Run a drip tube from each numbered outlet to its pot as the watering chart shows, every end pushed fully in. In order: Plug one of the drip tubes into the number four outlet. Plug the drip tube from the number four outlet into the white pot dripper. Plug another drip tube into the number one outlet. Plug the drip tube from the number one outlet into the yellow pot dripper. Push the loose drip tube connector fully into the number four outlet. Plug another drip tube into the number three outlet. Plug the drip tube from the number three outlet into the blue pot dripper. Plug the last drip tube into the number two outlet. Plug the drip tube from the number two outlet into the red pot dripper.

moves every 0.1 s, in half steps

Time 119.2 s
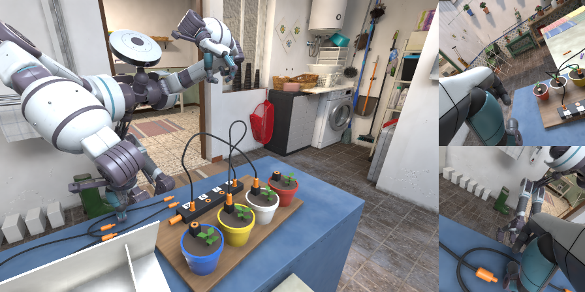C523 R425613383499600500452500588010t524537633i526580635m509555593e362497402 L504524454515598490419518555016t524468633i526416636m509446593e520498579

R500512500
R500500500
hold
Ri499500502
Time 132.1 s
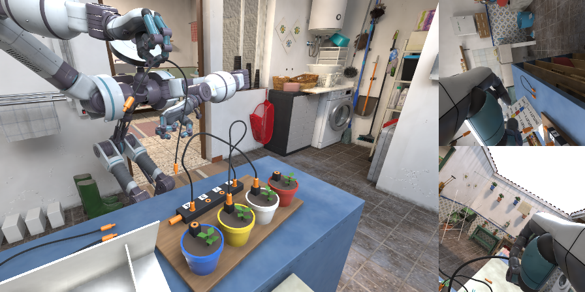C523 R467503391550577459559436451000t523548635i528564636m509555579e310463440 L462568429521547414597500523016t524468633i526416636m509446593e531533579

L507494457499502501500
L511492428496504504500
L516494410493504504500
L517500400493504504500
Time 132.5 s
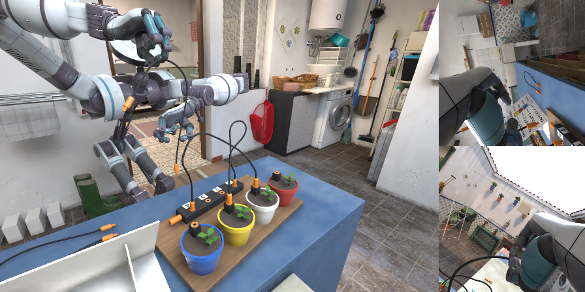C523 R467503391549577459559436451000t523548635i528564636m509555579e310463440 L464567414517545413598503521016t524468633i526416636m509446593e530537570

L519506405493502504500e484556424
L513512425e484546438
L510514449497500500500e487530458
R499498501 L505510474e494514480
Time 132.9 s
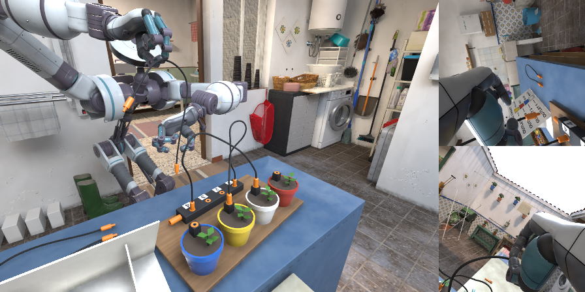C523 R467503391549577459559436451000t523548635i528564636m509555579e310463440 L467569400515544412598505520016t524468633i526416636m509446593e527547557

L503502491
hold
hold
hold
hold
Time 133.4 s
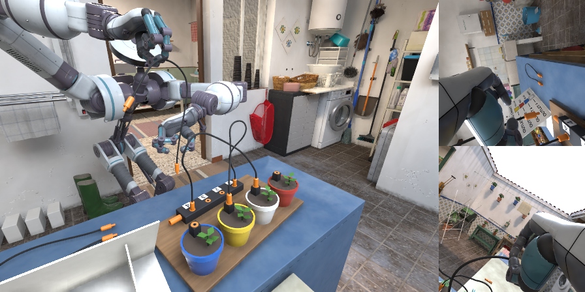C523 R467503391550577459559436451000t523548635i528564636m509555579e310463440 L467569400516543411598505520016t524468633i526416636m509446593e526547556

L503512491
L507524481
L509534476
L509532476t500498500i500502500
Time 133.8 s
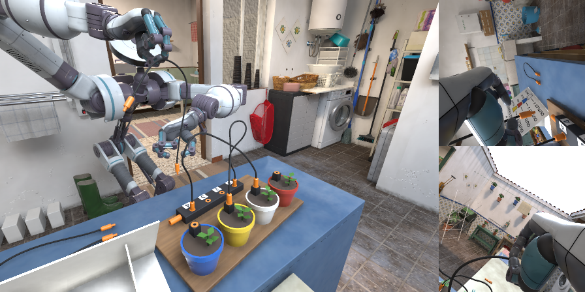C523 R467503391549577459559436451000t523548635i528564636m509555579e310463440 L467572398516543411598505520016t524468633i526416636m509446593e525551554

L508532477t500499500i500501500
L505528480t500495498i500506498m500500499e492522485
L504518487t500499500i500502500m500500501e495510490
Li500501500
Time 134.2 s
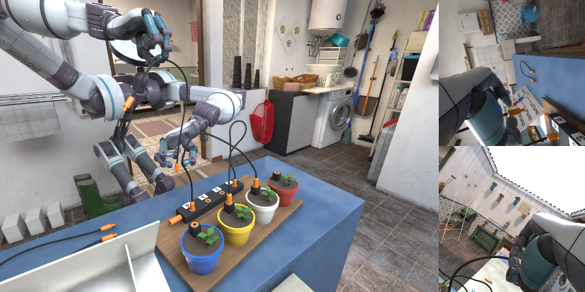C523 R467503391549577459559436451000t523548635i528564636m509555579e310463440 L469578393515543411598505520011t524464632i526420635m509446592e524556551

Lt500495499i501506498m500500498
Lt500501500i500501500m500500499
Lt499498501i500503501m500500501
Lt499498501i500503501m500500501
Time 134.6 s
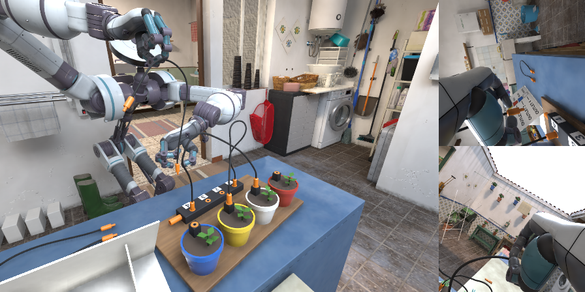C523 R467503391550577459559436451000t523548635i528564636m509555579e310463440 L469578393516543411598505520009t524463633i526422635m509446592e524556551

Lt500497500i501505500m500500501
Lt501496500i501505500
Lt500496500i500505500
Lt500496500i500505500
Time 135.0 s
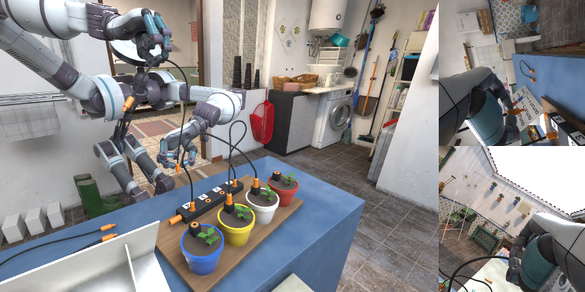C523 R467503391550577459559436451000t523548635i528564636m509555579e310463440 L469579393516543411598505520001t524459634i527429635m509446593e524556551

Lt500500499i500502500
Lt501493496i501507496m500500498
Lt502485492i503513491m500501496
Lt503479489i504518488
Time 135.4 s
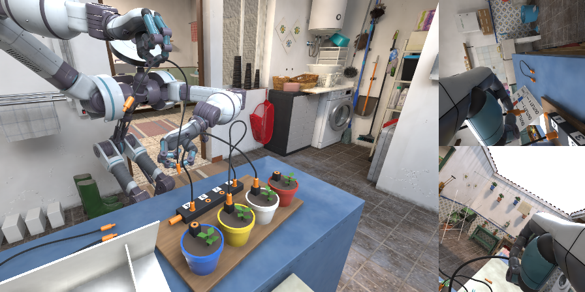C523 R467503391550577459559436451000t523548635i528564636m509555579e310463440 L469579393516543411598505520000t524457632i528431634m509446591e524556551

Lm500500496
Lt503480490i504519489m500500496
Lt502483492i503516491m500500496
Lt502487494i503513493m500500496
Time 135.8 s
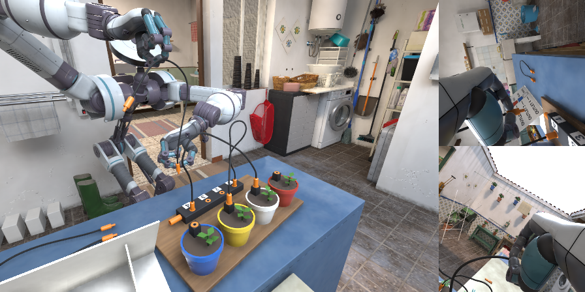C523 R467503391550577459559436451000t523548635i528564636m509555579e310463440 L469579393516543411598505520000t524456633i527431635m509446586e524556551

Lt502491496i502509495m500500496
Lm500500496
Lm500500496
hold
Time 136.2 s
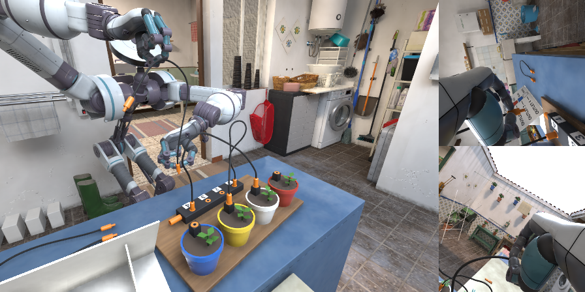C523 R467503391550577459559436451000t523548635i528564636m509555579e310463440 L469579393516543411598505520000t524457633i528431635m509446581e524556551

Lm500498498
R508504497e504514482 L510504495501500501500
R520512494e514528459 L525508488503500503500
R536522488e530528451 L546516477503500506500
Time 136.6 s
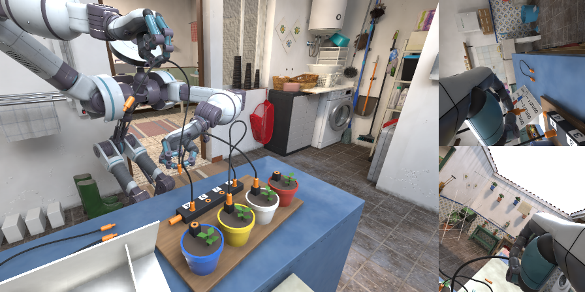C523 R468503391549577459560436451000t523548635i528565636m509555579e311466436 L470579393516544412598506520000t524457633i528432635m509445579e524558550

R546528483 L560518469506498508500
R553530484 L567522470507498510500t502490495
R552530486 L567516470506498511500t502489495i502511494e485534478
R548534487 L563524471506498511500t502488494i502512493
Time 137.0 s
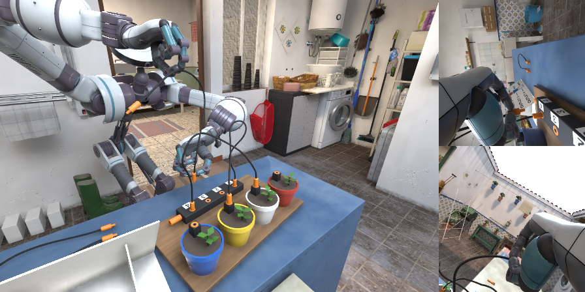C523 R478509388549577460560436451000t523548635i528565636m509555579e321468429 L483583386513549414597511521000t524457633i528432635m509444579e521567547

R542540488 L559532470507498510500t502487493
R529546492 L543540478t502485493i501514492
R516546498 L527540487503498503500t502487493i501513492
R503534503 L508528497t502490495i499510494m500499499
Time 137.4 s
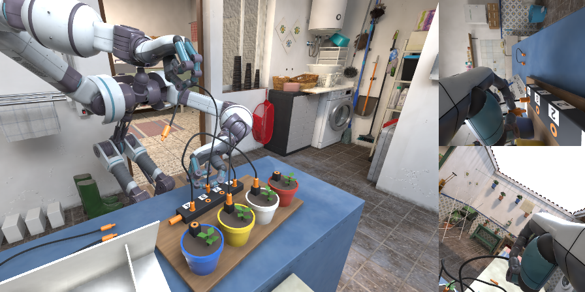C523 R485518386549577459560436451000t523548635i528565636m509555579e328471424 L493591382510553416596515522000t524457633i531432635m509444579e518574542

R496516504 L500512500t502491495i498508495
R497502503 Lt502491496
Lm500500501
hold
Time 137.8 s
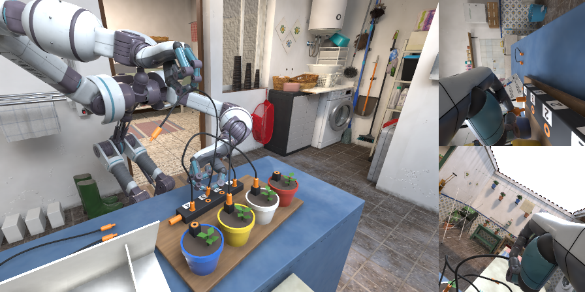C523 R484520386550577459559436451000t523548635i528565636m509555579e328473422 L493592382511553416596515522000t525457633i527432635m509443578e517575542

hold
hold
hold
hold
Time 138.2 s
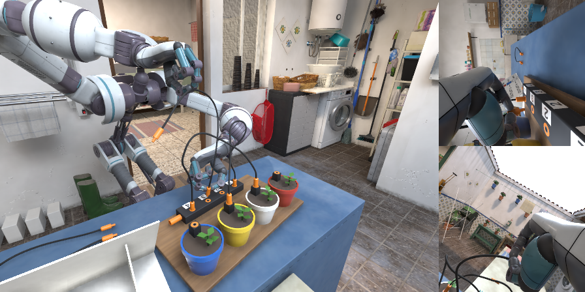C523 R484520386549577459559436451000t523548635i528565636m509555579e328473422 L493592382511553416596515522000t525457633i527432635m509444579e518575542

hold
hold
hold
hold
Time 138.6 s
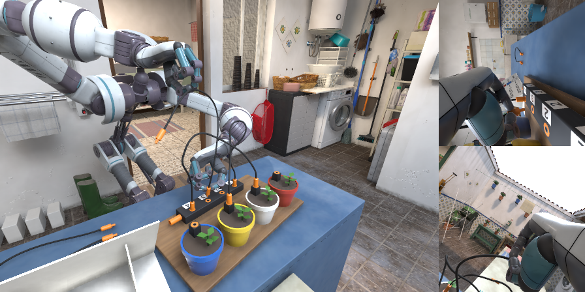C523 R484520386549577459559436451000t523548635i528565636m509555579e328473422 L493592382511553416596515522000t525457633i527432635m509444579e518575542

hold
hold
hold
hold
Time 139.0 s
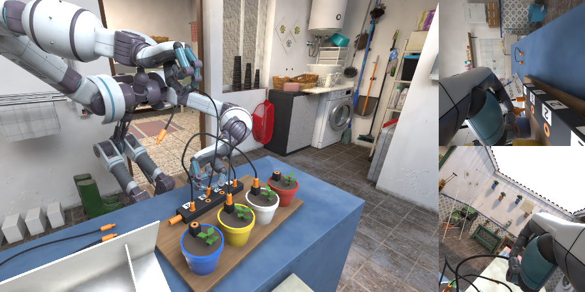C523 R484520386549577459559436451000t523548635i528565636m509555579e328473422 L493592382511553416596515522000t525457633i527432635m509444579e518575542

hold
L500502500497500497500
L499506501494500492500
L497510506490500488500e508506515
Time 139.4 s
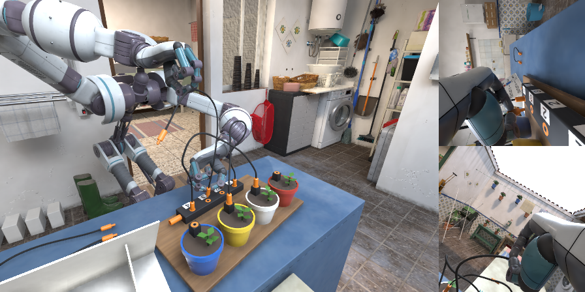C523 R484520386549577459559436451000t523548635i528565636m509555579e328473422 L493593382513550414597513522000t525457633i527432635m509444579e518576543

L497512506487498485500
L497512506485498483500
L496510504487498485500
L499510504491500489500
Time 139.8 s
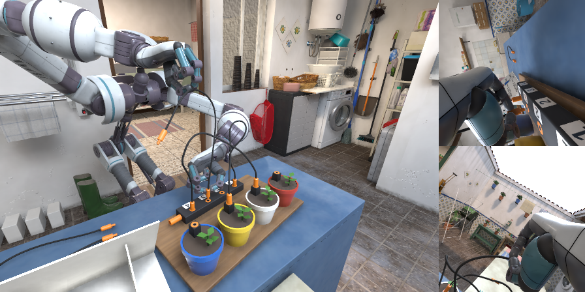C523 R484520386550577459559436451000t523548635i528565636m509555579e328473422 L492595383519540410597504522000t525457633i527432635m509444579e519578547

L499510501
L500510500
L499510499
L500508500
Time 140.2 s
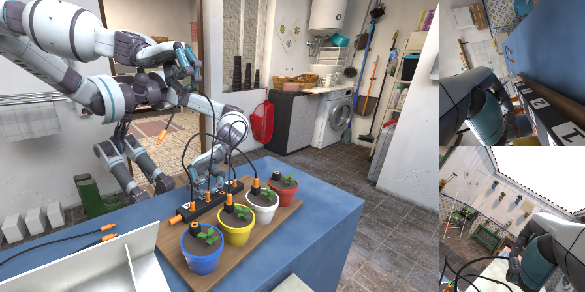C523 R484520386549577459559436451000t523548635i528564636m509555579e328473422 L492596383519539410597503522000t525457633i527432635m509444579e519580547

hold
Lt502489495i502511493
Lt502487494i503513492
Lt502485493i503515491
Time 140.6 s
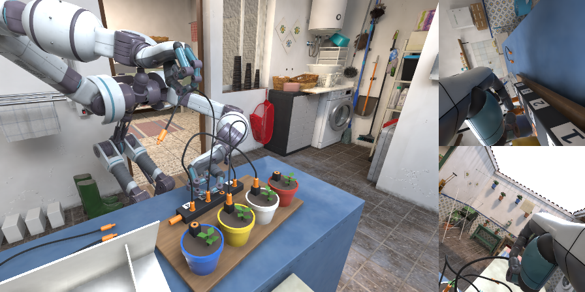C523 R484520386549577459559436451000t523548635i528565636m509555579e328473422 L492596383519539410597503522000t525456633i528431635m509444579e519580547

Lt503483492i503517489
Lt503481490i501519487
Lt504480489i503520486
hold
L500502500
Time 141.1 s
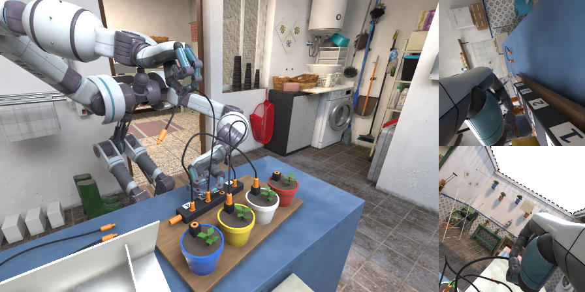C523 R484520386549577459559436451000t523548635i528564636m509555579e328473422 L492597383519539410597503522000t524456633i528431636m509444579e519580547

hold
L501504499
L503506500
L503506500
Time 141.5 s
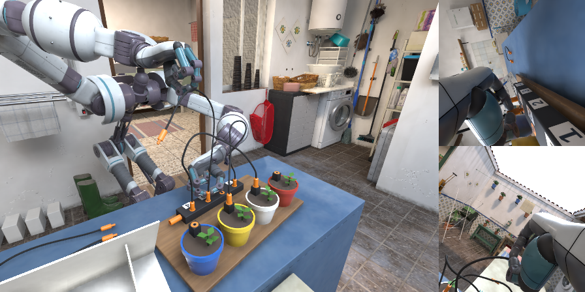C523 R484520386549577459559436451000t523548635i528564636m509555579e328473422 L492597383519539410597503522000t524456633i527431636m509444579e519580547

L503508500
L504510498
L504512498
L504512498
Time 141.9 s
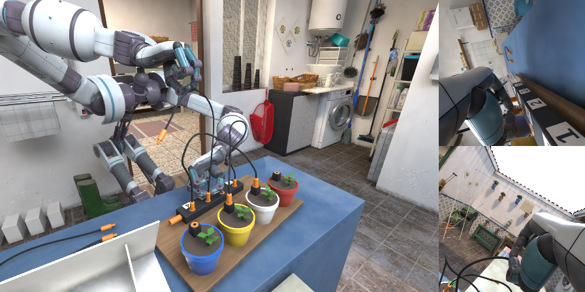C523 R484520386550577459559436451000t523548635i528564636m509555579e328473422 L492597383519539410597504522000t524456633i527431635m509444579e518581547

L506514500
L506518500
L507520498
L507520498
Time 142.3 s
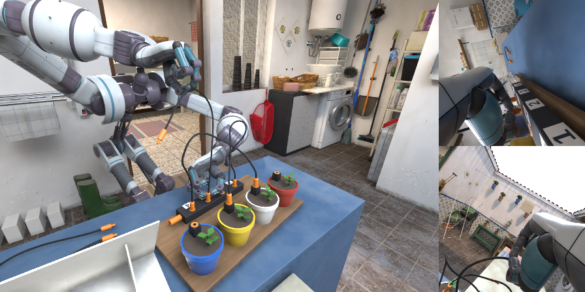C523 R484520387550577459559436451000t523548635i528564636m509555579e328473422 L492598383519539410597504522000t524456633i527431636m509444579e518582547

L507522498e499502501
L507524498e499504501
L507524498t503481489i504519487
L507524498
